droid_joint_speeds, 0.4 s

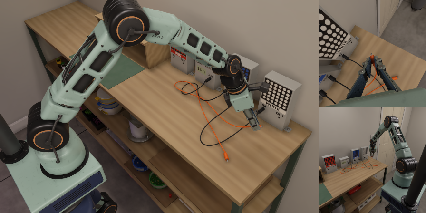R joints 24 40 5 93 -30 26 48, 614 -275 111, 30 -30 -91, -70 -71 0, 13. Torso joints 413. Base. Camera -42 -630 876, 42 59 -69, 76 -64 -8

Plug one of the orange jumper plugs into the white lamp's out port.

[0.47, 0.23, 0.51, -0.25, -0.01, -0.03, -0.93, 1.00, 0.000, 0.000, 0.000, 0.000]
